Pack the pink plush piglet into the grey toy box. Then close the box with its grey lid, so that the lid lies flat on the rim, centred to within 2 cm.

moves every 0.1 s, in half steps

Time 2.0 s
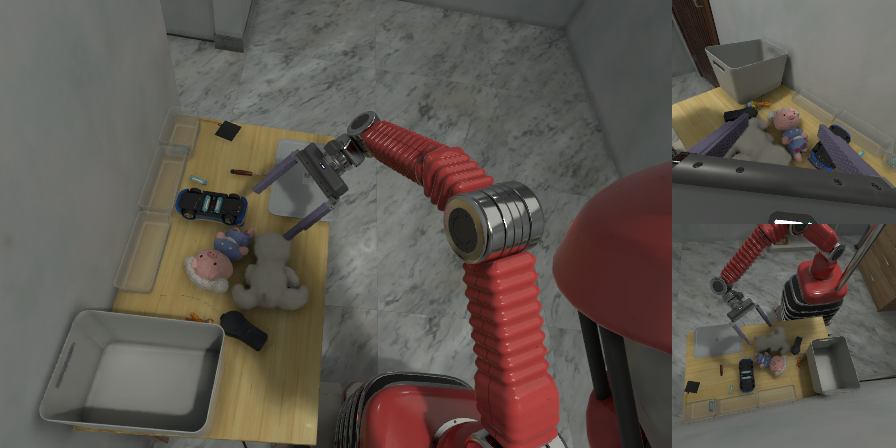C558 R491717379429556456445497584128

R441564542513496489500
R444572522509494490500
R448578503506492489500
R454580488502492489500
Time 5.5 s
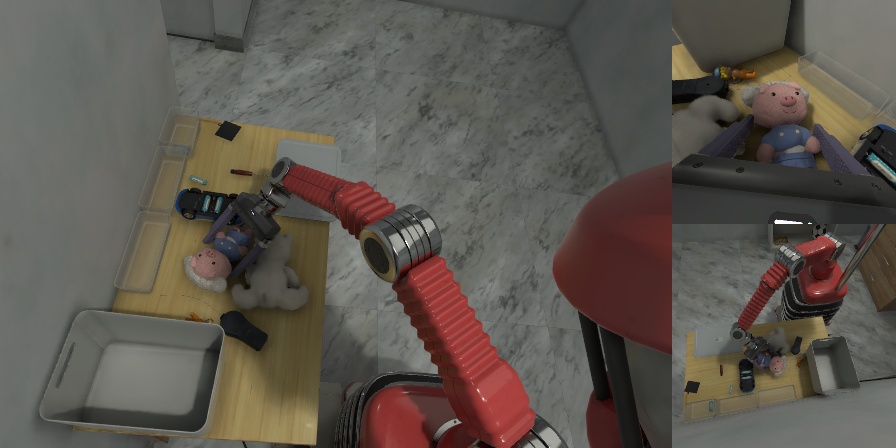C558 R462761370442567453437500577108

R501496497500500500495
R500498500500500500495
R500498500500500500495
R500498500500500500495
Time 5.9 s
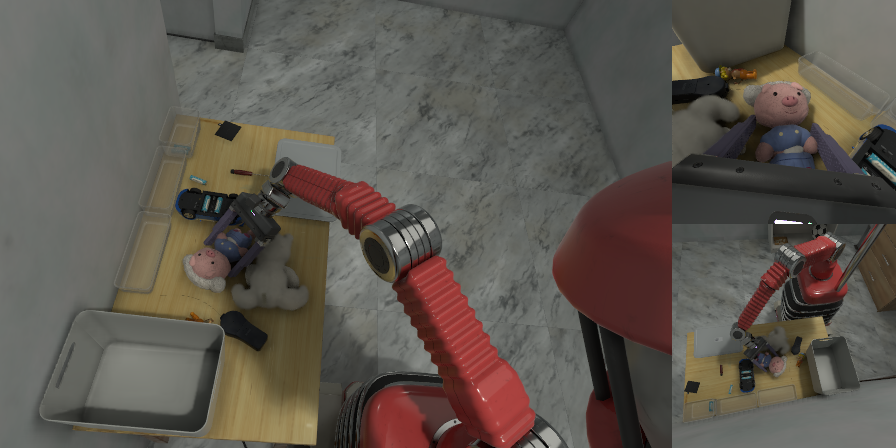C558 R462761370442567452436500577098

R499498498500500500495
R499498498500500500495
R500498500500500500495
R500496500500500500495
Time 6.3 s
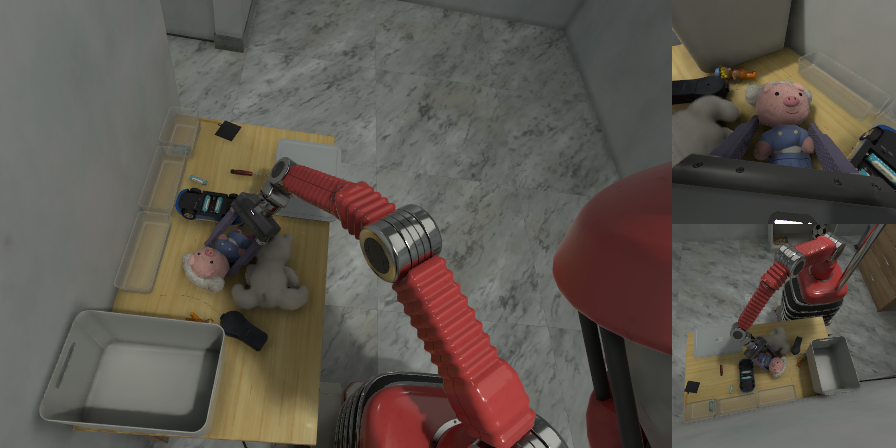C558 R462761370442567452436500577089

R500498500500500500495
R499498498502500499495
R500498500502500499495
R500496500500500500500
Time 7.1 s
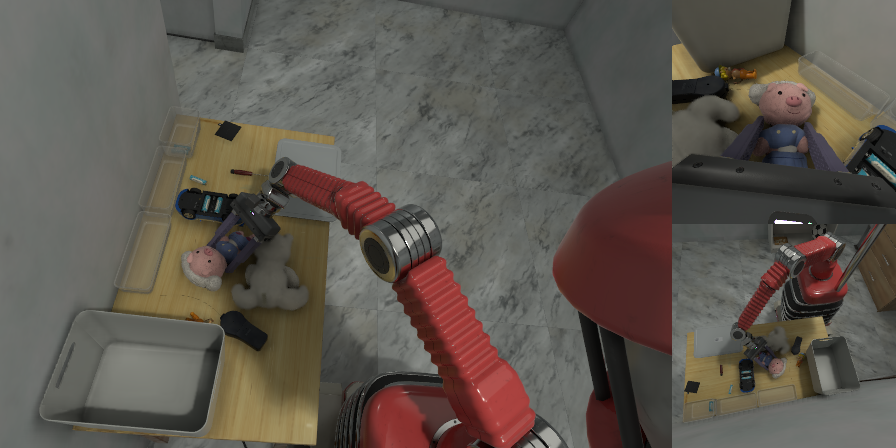C558 R461761370443567453436500577073

R502498499500500500495
hold
R500498500500500500495
hold
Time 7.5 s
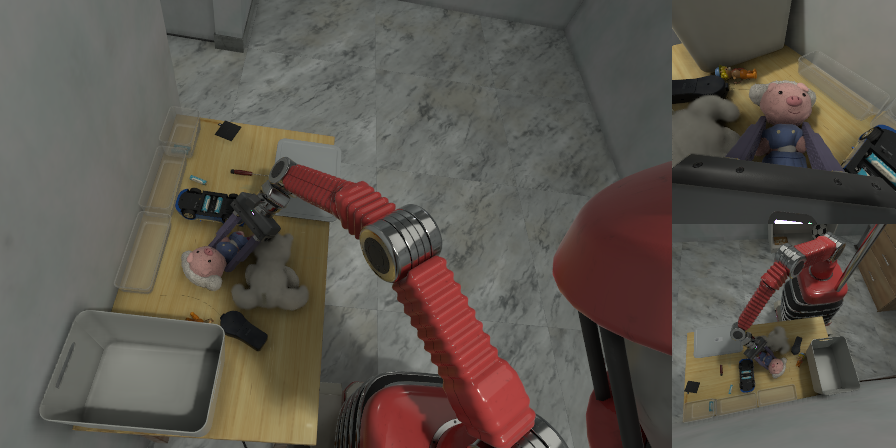C558 R462761370443567453436500577065

R499498498500500500495
hold
R500498500500500500495
R500498500
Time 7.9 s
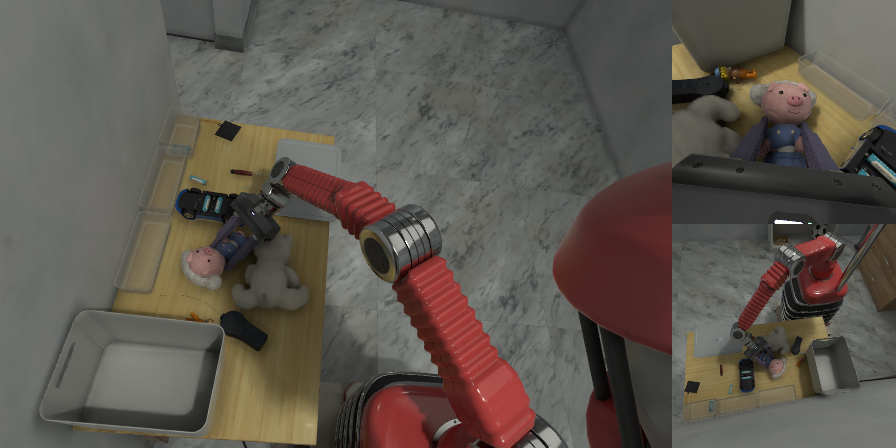C558 R462761370443567453436500577058

R500498500500500500495
hold
R499498498500500500495
hold
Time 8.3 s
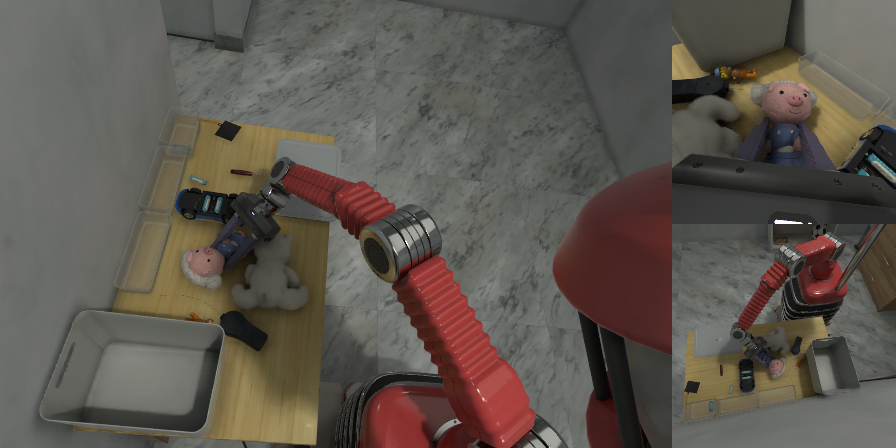C558 R461761370443567453436500577053

R499498498500500500495
hold
R500498500500500500495
hold
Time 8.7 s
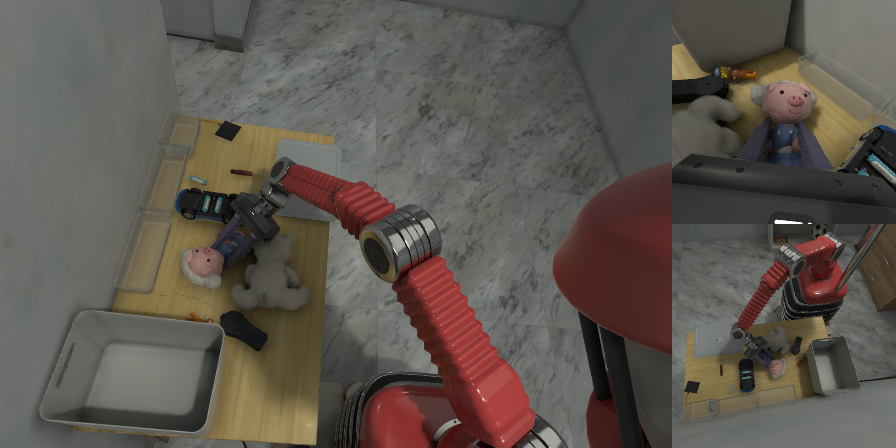C558 R461761370443567453436500577048

R502498499500500500495
hold
R500496500500500500495
R499488498
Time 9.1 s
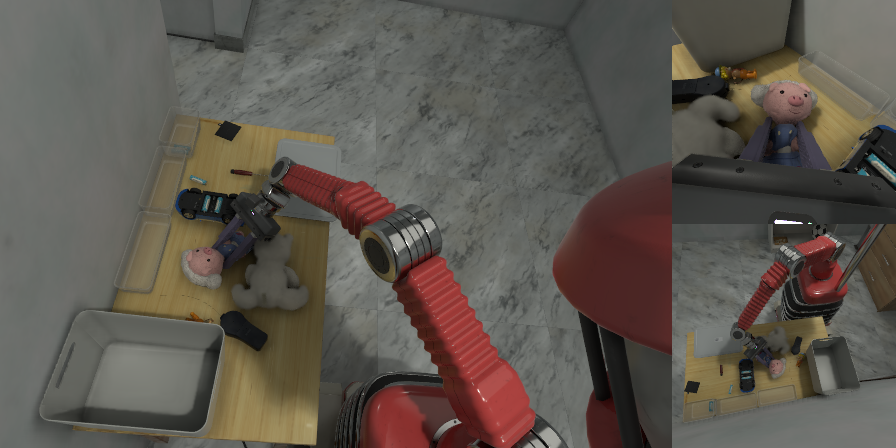C558 R462761370443567453436500577044

R499476496
R498456494500502500500
R498436494500502500495
R497420493500502500500
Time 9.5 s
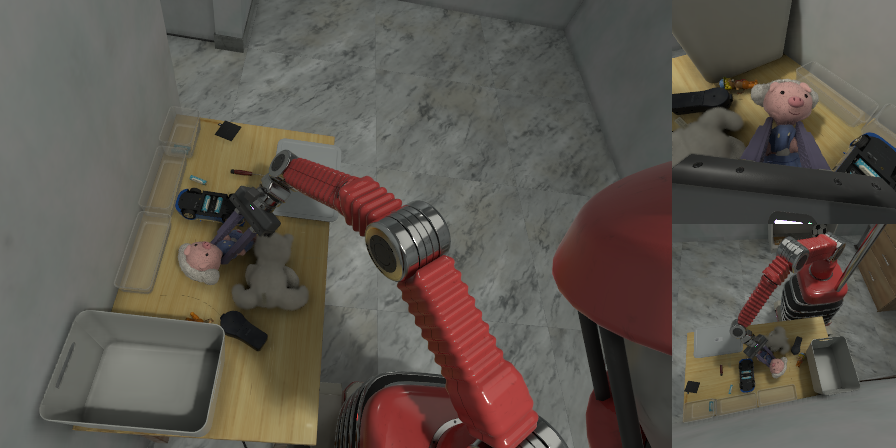C558 R461753369442567453437500578042

R495412487
R492408480500504500500
R489408472500506500495
R485408463501506497500
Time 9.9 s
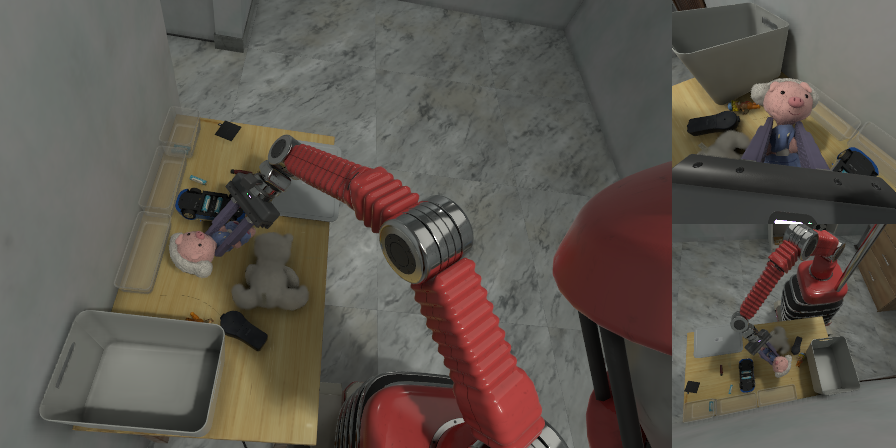C558 R460735365441567455440500580040

R481410456501506497500
R479410452501508497500
R482412453501510497495
R483420455500508500500
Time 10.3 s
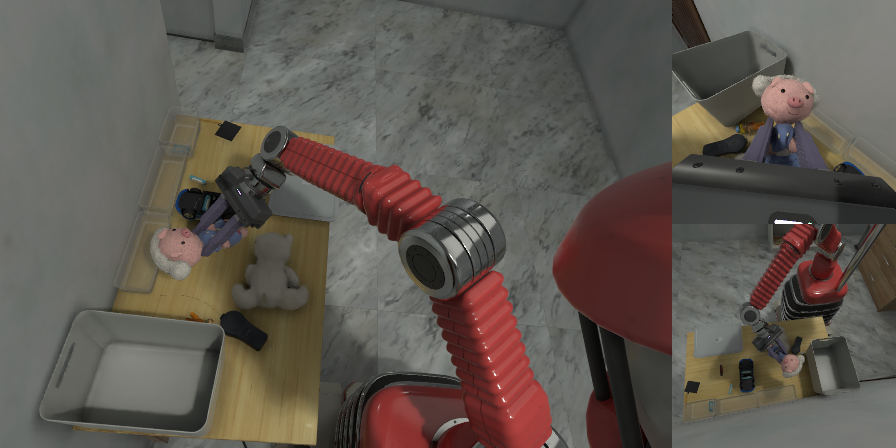C558 R455715355440569460445500584038

R485432463500506500495
R489450472499504498500
R493466483
R497484493500502500500
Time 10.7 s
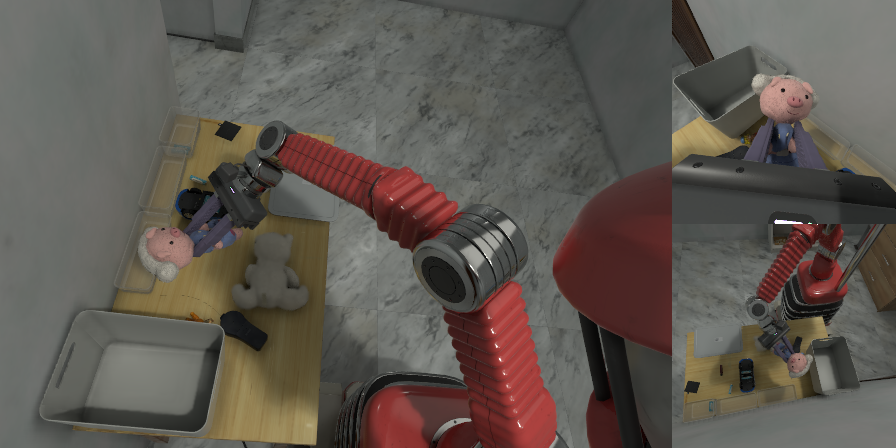C558 R453706350439570462447500585036

R499492496500500500495
hold
hold
hold
R500498500501500502495
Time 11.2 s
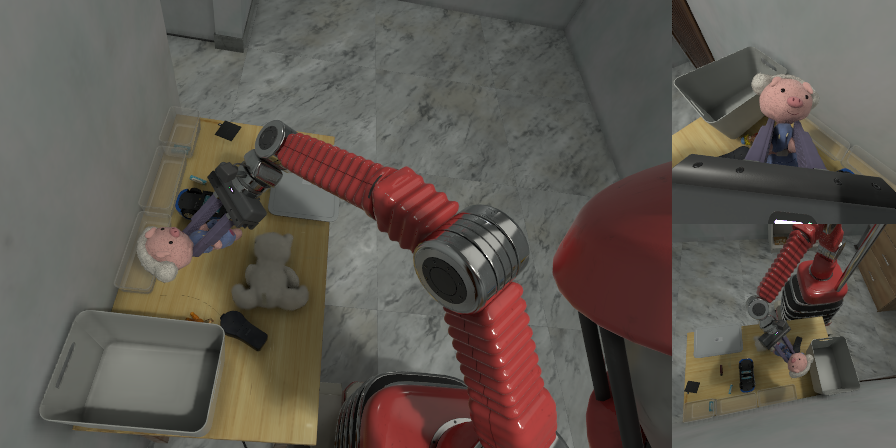C558 R453706350439570462447500585033

hold
hold
R500498500
R498498494499504498495
R496498484500508494500
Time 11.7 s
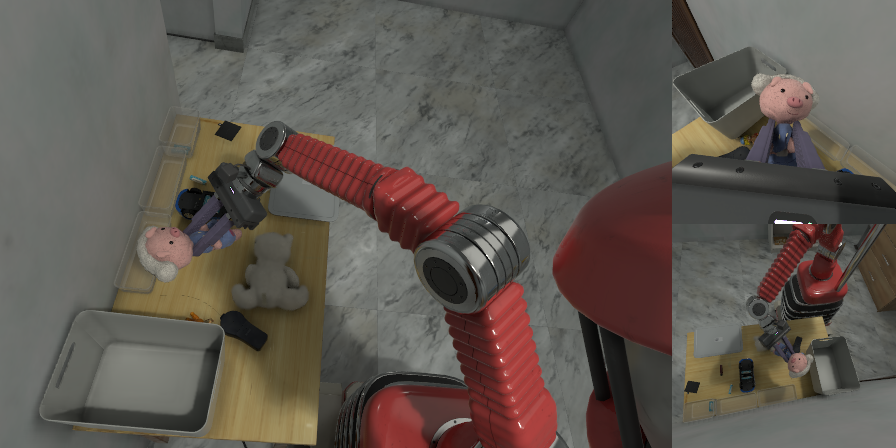C558 R453706350439569463448500586032

R488498464498512490505
R480500443497516488500
R472500423497518488500
R466498408497520488505
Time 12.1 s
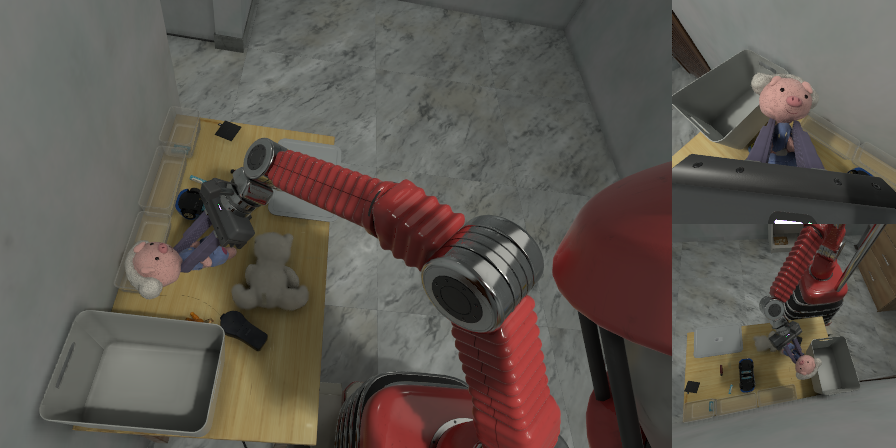C558 R450706341440573467456505590031

R463498399497522488500
R464498396497524488500
R464498396496526491500
R463498399496526495500
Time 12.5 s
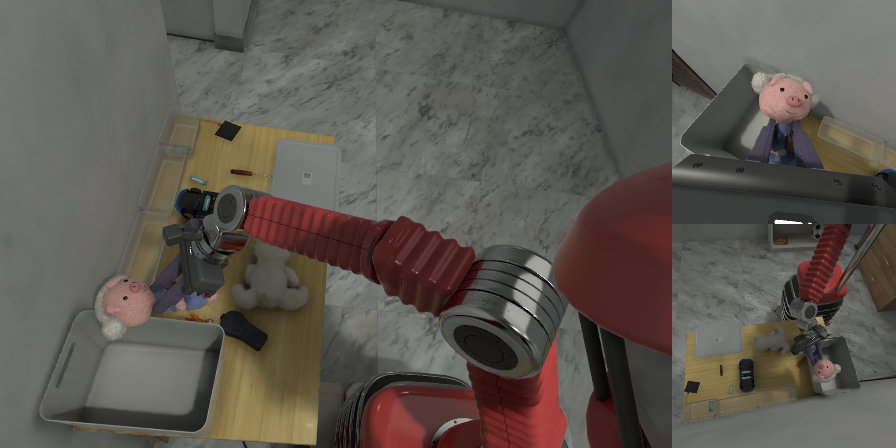C558 R441706318442578477475510596031

R463500399497524497500
R463500401497522497500
R465510411495520498500
R471526425496518500500
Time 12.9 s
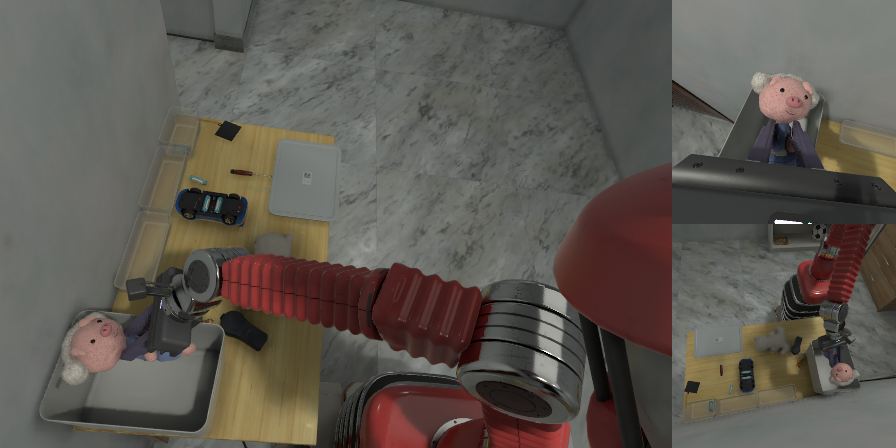C558 R434707297440579485492513599031

R480548448497516499500
R487570471499514496500
R492586490498512494500
R495594498500508496500
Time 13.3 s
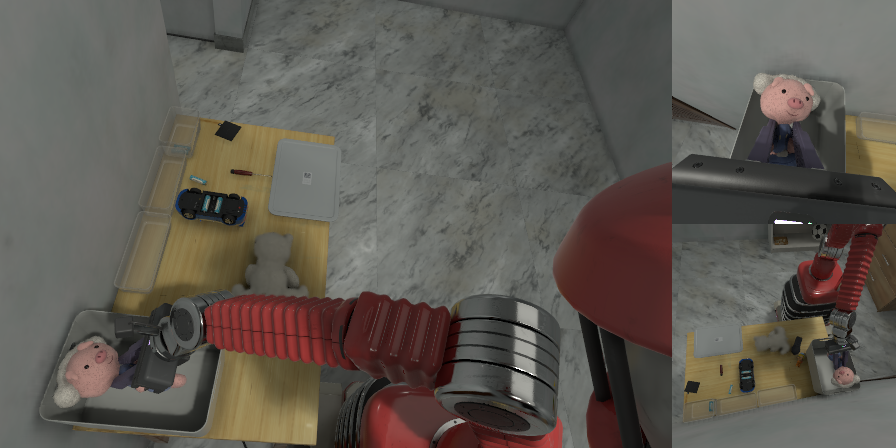C558 R430721290441580490502515599031

R496596500500506496500
R497598499500504496500
R498592501499504496500
R498586501
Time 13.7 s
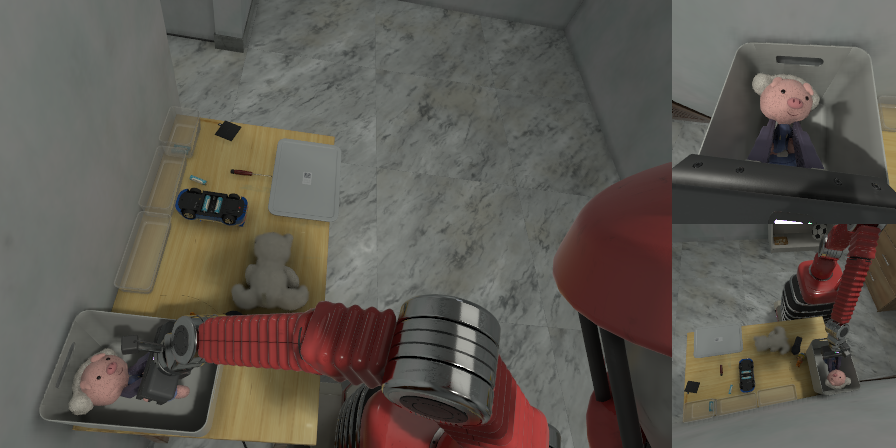C558 R430740290443582491506515599031

R497572499497502499500
R498558501
R498538501501500502500
R500522500503502501500
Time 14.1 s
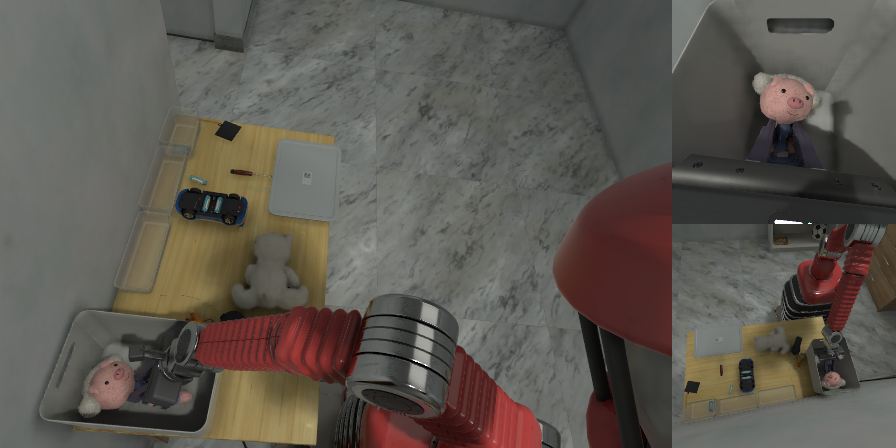C558 R429755290444582491507516599031

R500510500503502501540
R500502500503500501540
R500500500500500500540
R500498500500500500540
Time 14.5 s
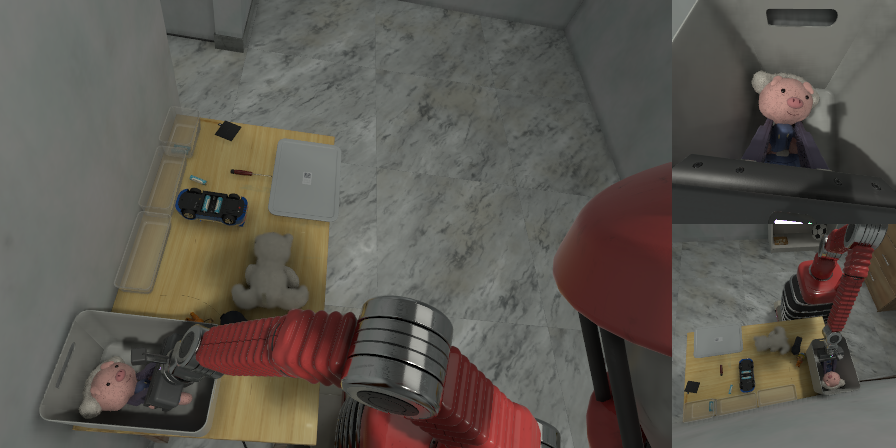C558 R429757290443582493508514599047

R500498500500500500538
R500496500
hold
hold
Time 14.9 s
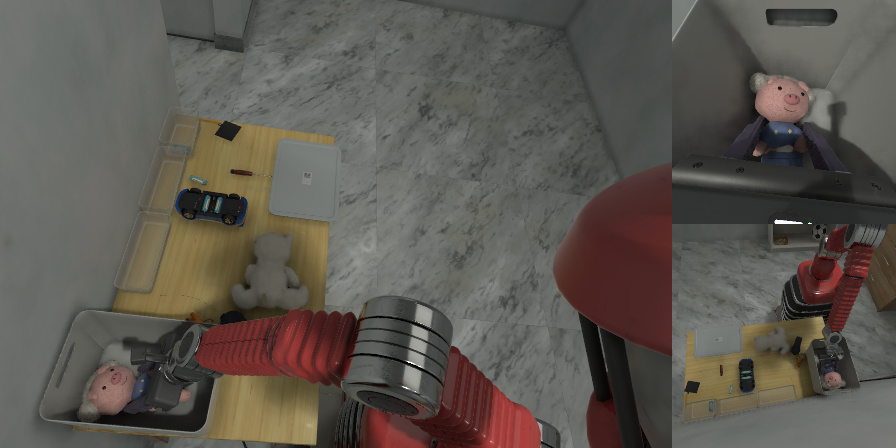C558 R429757290443582493508514599071

hold
hold
hold
hold
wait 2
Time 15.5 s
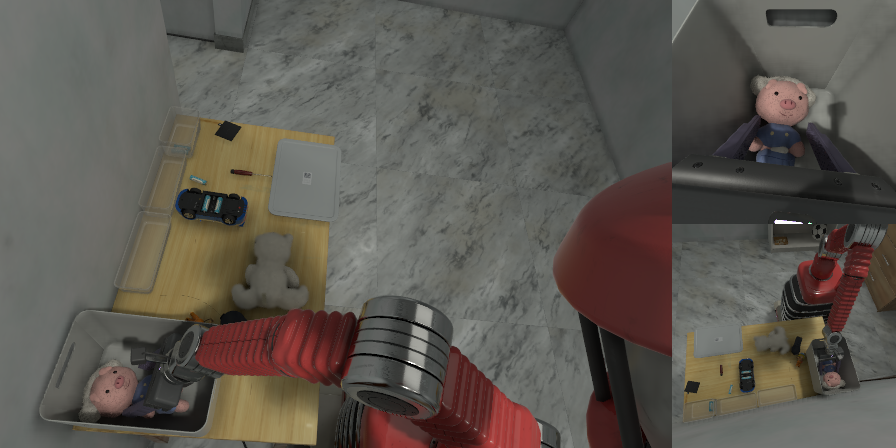C558 R429757290443582493508514599085

R504486499498500501500
R508470499496498501500
R516446502
R523426504499500503500
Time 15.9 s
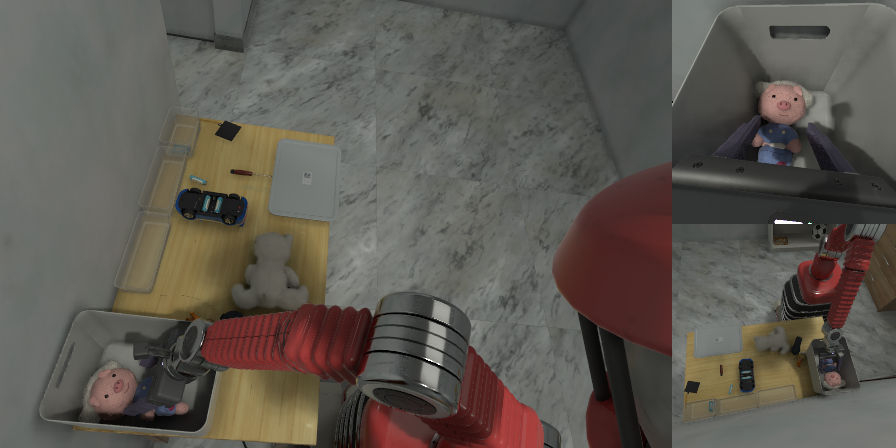C558 R432749290442581491507516598085

R527404504500500506500
R532392505501502508500
R534386504500502511500
R534388504498502511495
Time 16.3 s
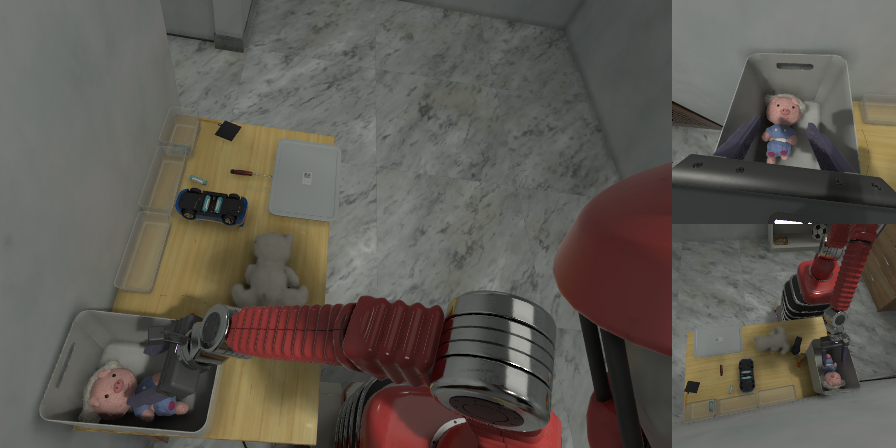C558 R438727291437577492507516598085

R537398513496502512500
R541412523494504511500
R553436542490510508500
R561458558487514505500
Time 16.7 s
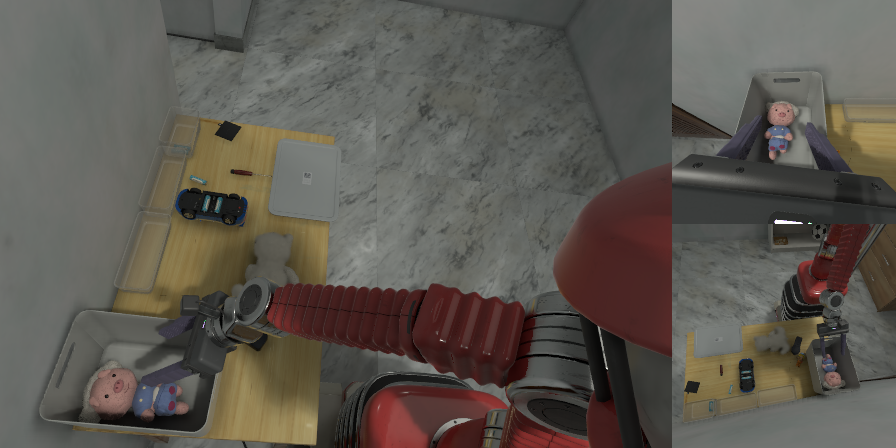C558 R448711298431572491511522597080

R568478574484518504495
R573490583484522504500
R577498586484524504495
R575496587483524507500
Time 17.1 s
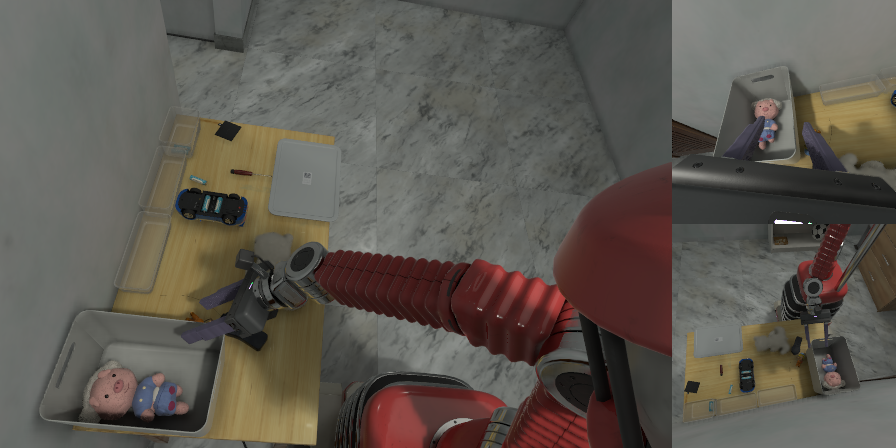C558 R463709315427568494524534591070

R574498589481524507495
R574498589482524509500
R573500588483524511495
R575504587483524511500
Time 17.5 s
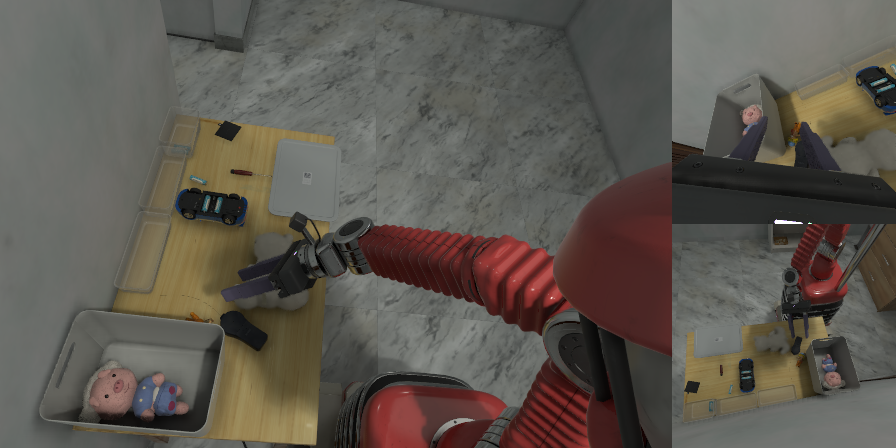C558 R479709333421562498536548580060

R573512588481522512495
R572520586481522512500
R570526586482522514495
R571528584482522514500
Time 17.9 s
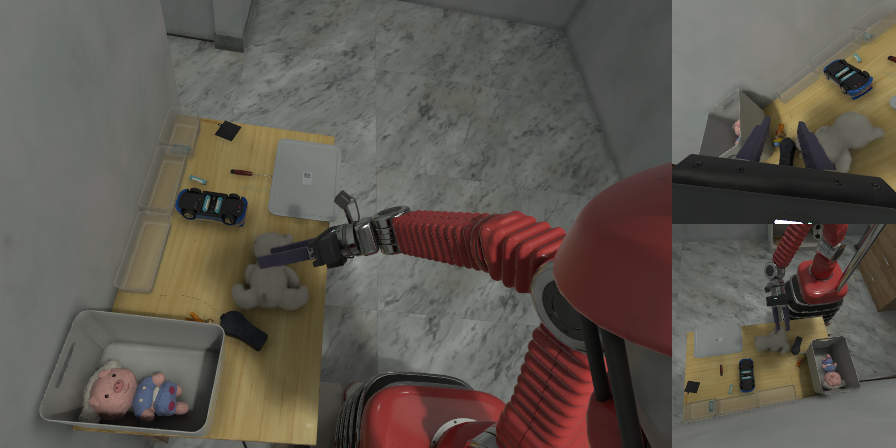C558 R494714352416554502542562566050

R570530586482522514500
R571530584482522515500
R570530586485522517500
R572530586485522517500
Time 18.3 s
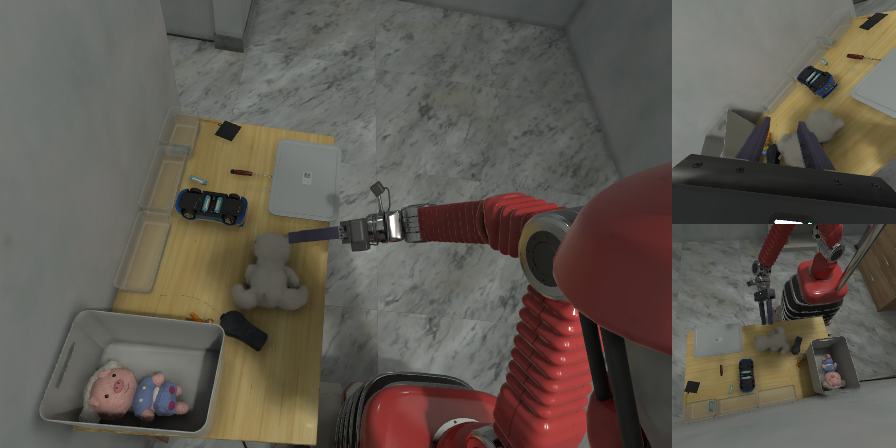C558 R509721369411545509543574551050

R570528586483520517500
R572528586484520519500
R572530586485520521500
R572530586486520520500
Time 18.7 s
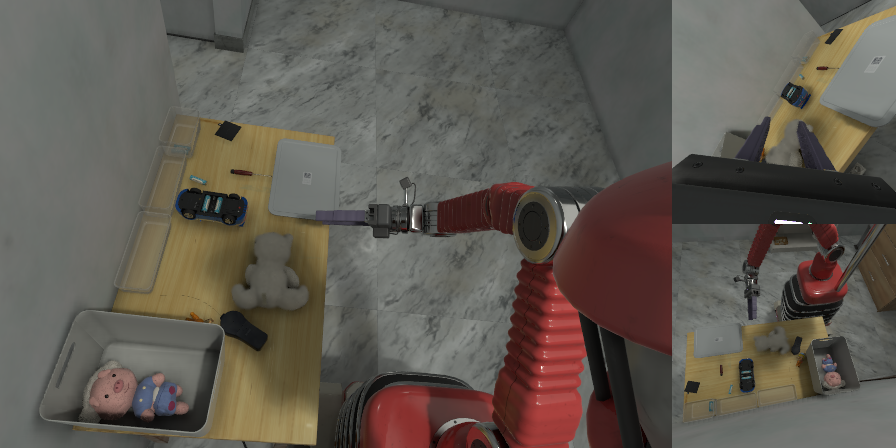C558 R524727387407533517537586536050

R572528586486518520500
R572526586486518520500
R573528588485518521500
R573528588487518522500
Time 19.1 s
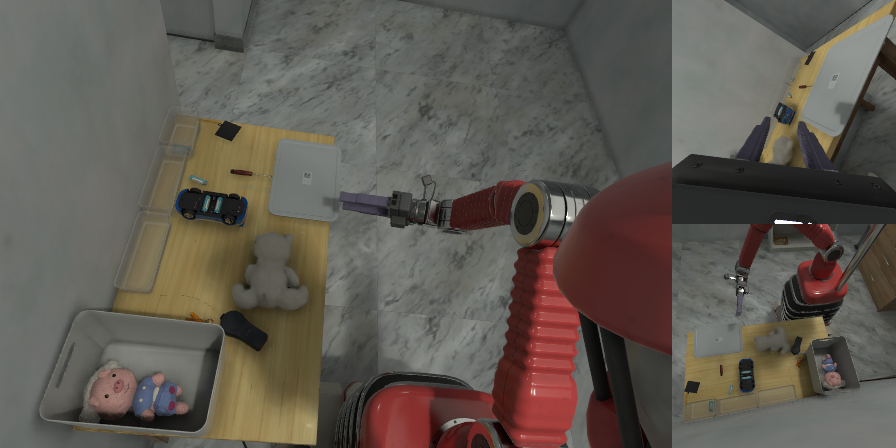C558 R539734406406522525527594522050

R572530586487518522500
R569532585489516521500
R555540581489514521500
R539548577488514520500
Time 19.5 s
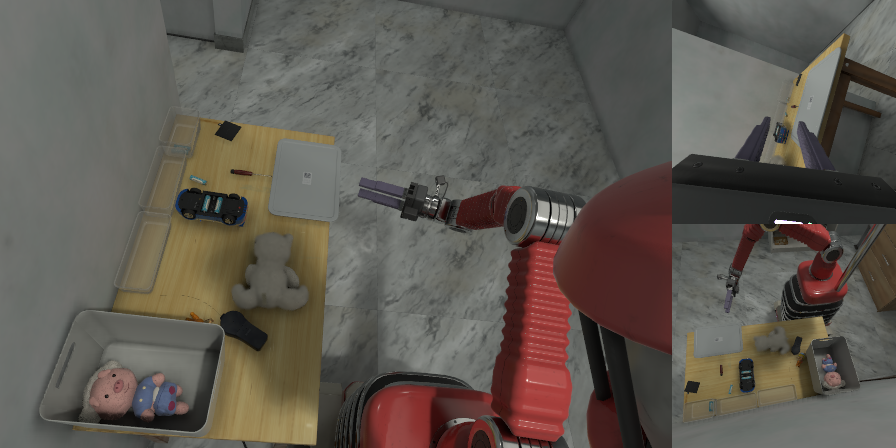C558 R552742423406509533514598512050

R517560571488512518500
R501568564489512515500
R491568555488510513500
R488560546489508511500
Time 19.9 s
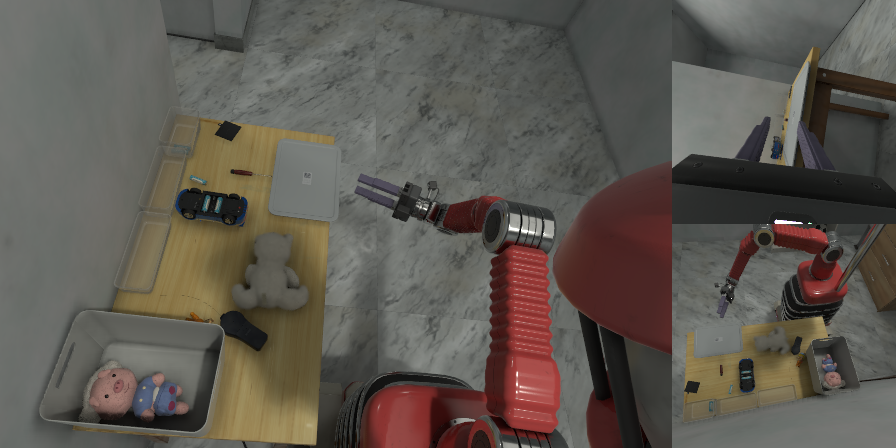C558 R553755436408502539504600502050

R489544532495506508500
R491526521498504505500
R495510510499504503500
hold
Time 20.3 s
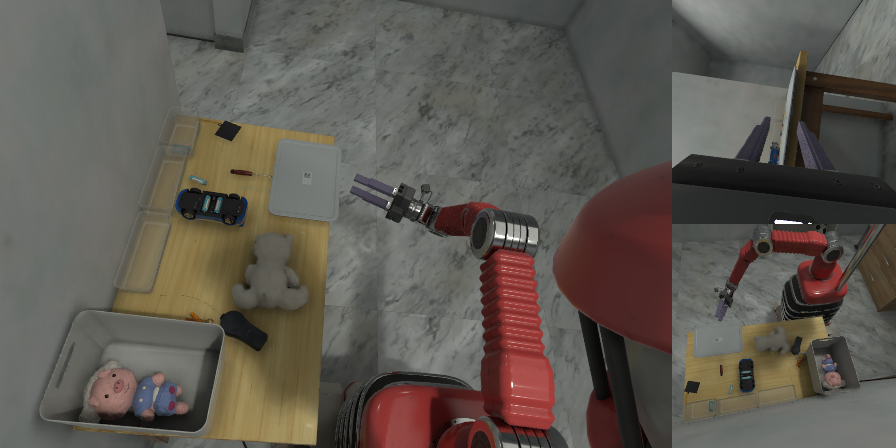C558 R552761440409500541500600500050

hold
hold
R494500502500500500480
R489502504
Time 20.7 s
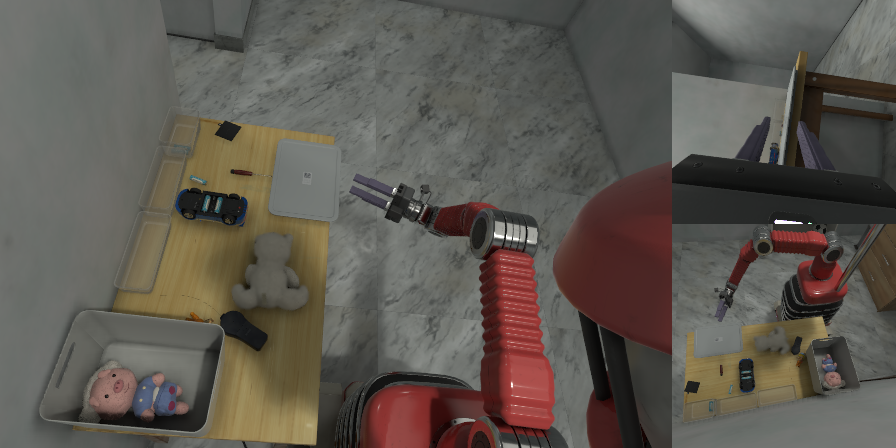C558 R551761440409500541500600500050

R481506507
R476508509
R469510510
R468508510
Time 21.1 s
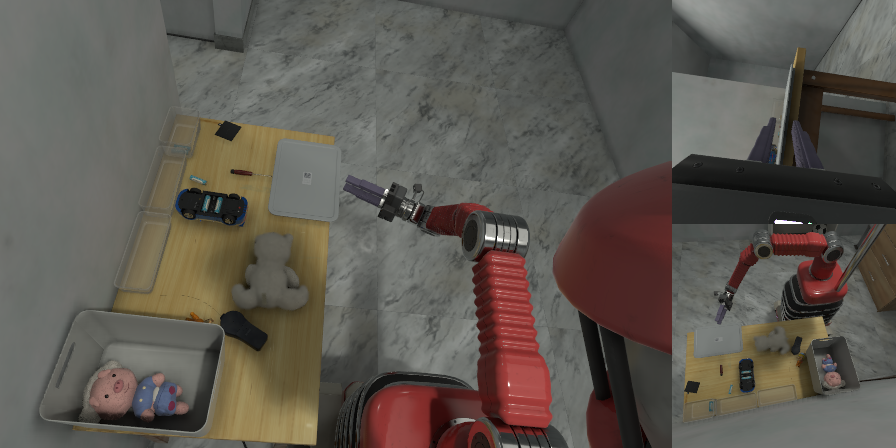C558 R546763442409500541500600500030

R474502510
R480500508
R486498508
R491498504
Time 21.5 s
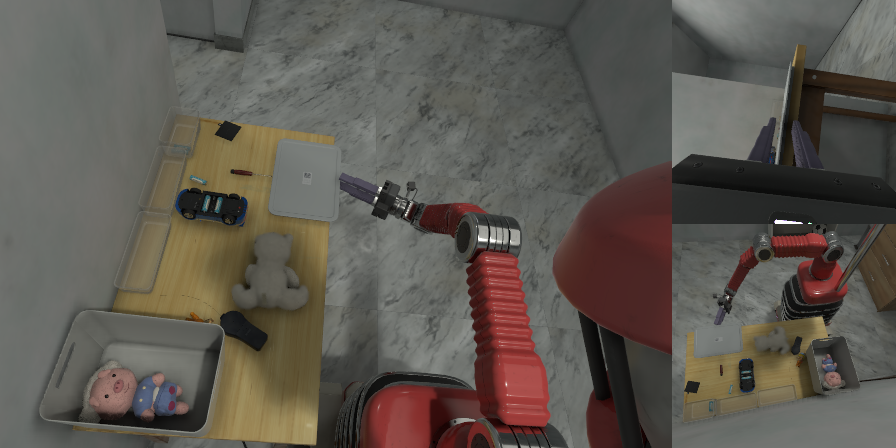C558 R542764444409500541500600500030

R496496501
hold
R500496500500500500470
hold
hold
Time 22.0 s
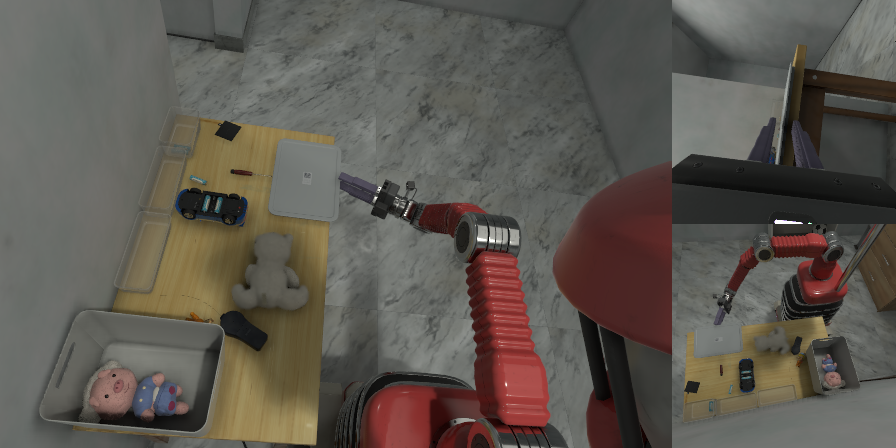C558 R541764444409500541500600500030

hold
hold
hold
hold
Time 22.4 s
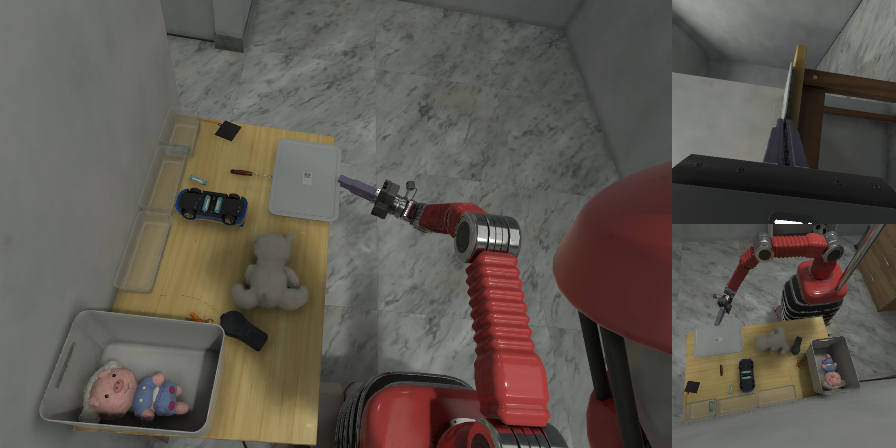C558 R541764444409500541500600500004

hold
hold
R501492497
R499484498
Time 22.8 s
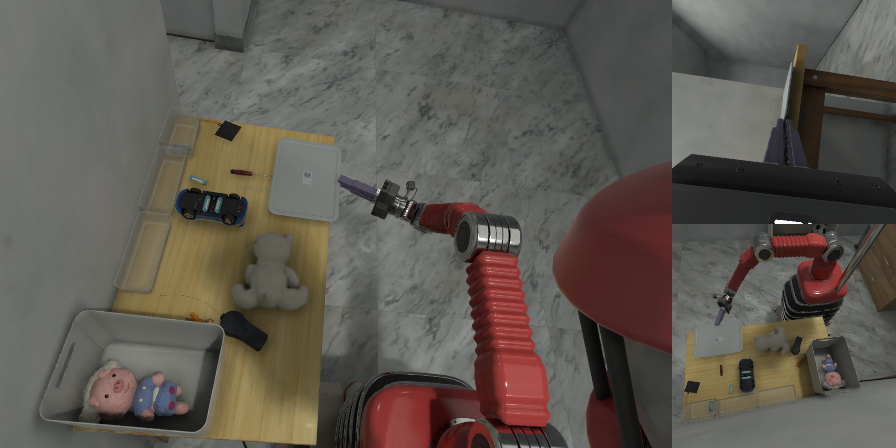C558 R541763444409500541500600500004

R496468495498498501500
R492452490500496500500
R487432484501494502500
R481420479501492502500
